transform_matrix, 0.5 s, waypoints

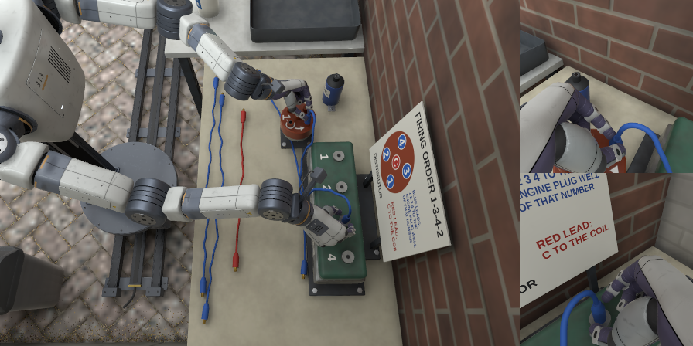R 843 -332 162, 51 36 -78, 58 -82 0, 16, tips 15 25 124, 15 69 125, 6 43 74, -10 40 66, -21 39 59. L 766 -29 162, 48 -40 -78, -64 -77 0, 3, tips 20 -31 124, 17 -53 125, 6 -45 63, -11 -43 56, -22 -42 51. Base. Camera 666 -543 1031, -3 36 -93, 100 0 -3
right matrix: 0.637 0.579 0.509 0.843 0.454 -0.816 0.359 -0.332 0.623 0.002 -0.782 0.162; gripper: 0.016; thumb: 0.015 0.025 0.124; index: 0.015 0.069 0.125; middle: 0.006 0.043 0.074; ring: -0.010 0.040 0.066; little: -0.021 0.039 0.059
left matrix: 0.602 -0.636 0.482 0.766 -0.498 -0.772 -0.396 -0.029 0.624 -0.002 -0.781 0.162; gripper: 0.003; thumb: 0.020 -0.031 0.124; index: 0.017 -0.053 0.125; middle: 0.006 -0.045 0.063; ring: -0.011 -0.043 0.056; little: -0.022 -0.042 0.051
base: 0.000 0.000 0.000

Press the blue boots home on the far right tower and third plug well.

right matrix: 0.638 0.579 0.508 0.844 0.453 -0.816 0.360 -0.333 0.623 0.001 -0.782 0.161; index: 0.015 0.068 0.125
left matrix: 0.608 -0.636 0.476 0.767 -0.501 -0.772 -0.392 -0.034 0.616 0.000 -0.788 0.149; gripper: 0.017; thumb: 0.016 -0.024 0.125; index: 0.014 -0.068 0.125; middle: 0.006 -0.044 0.066; ring: -0.011 -0.042 0.060; little: -0.022 -0.041 0.054
